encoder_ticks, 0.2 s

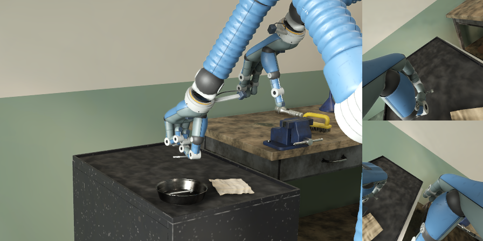R joints 138 7 59 99 97 60 -93, 655 68 267, 0 0 -100, 100 0 0, 154, tips 26 -17 196, 37 167 199, 7 168 200, -22 168 194. L joints 140 -6 -9 110 129 -15 -127, 730 292 74, 4 0 -100, -100 4 -4, 0, tips 29 -63 176, 33 -85 178, 11 -71 104, -18 -68 92. Torso joints 329. Camera -812 1315 618, 82 -53 -22, -54 -84 2
3613,2131,2723,3173,3148,2727,990,154,26,-17,196,37,167,199,7,168,200,-22,168,194,3643,1978,1942,3301,3513,1878,600,0,29,-63,176,33,-85,178,11,-71,104,-18,-68,92,329

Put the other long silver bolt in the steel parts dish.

3614,2131,2723,3174,3148,2728,991,154,26,-17,196,37,167,199,7,168,200,-22,168,194,3646,1981,1940,3306,3512,1875,598,0,29,-66,175,34,-83,177,11,-72,104,-18,-68,92,329
